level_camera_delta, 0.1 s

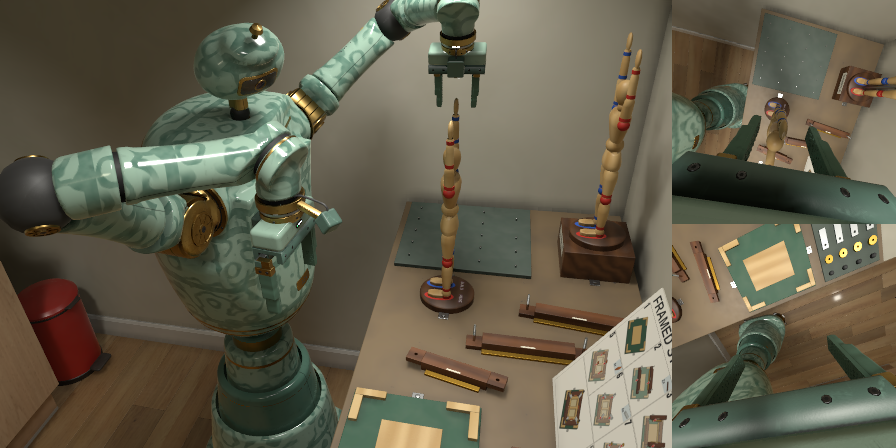R -105 546 700, 1 100 0, -39 0 -92, 110. L 221 468 1181, 5 98 17, 97 -1 -25, 60. Base. Camera 953, -4 54 84, 100 7 0

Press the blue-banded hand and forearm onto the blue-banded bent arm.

R500500500 L484472494497500501500 B500500500
